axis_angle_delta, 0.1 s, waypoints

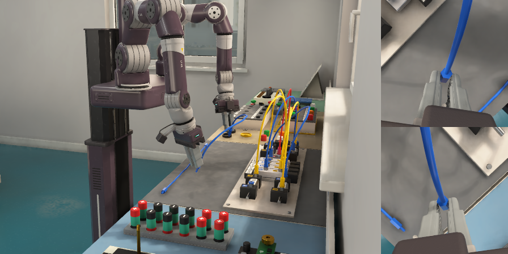R 337 -316 134, 20 25 -95, 83 -56 3, 12. L 337 160 134, 18 -25 -95, -82 -57 0, 12. Base. Camera 715 -1543 559, -30 92 -23, 95 31 0

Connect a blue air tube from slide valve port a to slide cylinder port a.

right position: 4.4 -0.7 0.0; rotation: 0.63 -0.59 -0.51 18.2; gripper: 0.0
left position: 5.0 -5.7 0.0; rotation: -0.60 -0.62 0.49 18.6; gripper: 0.0
base: -0.1 0.0 0.0
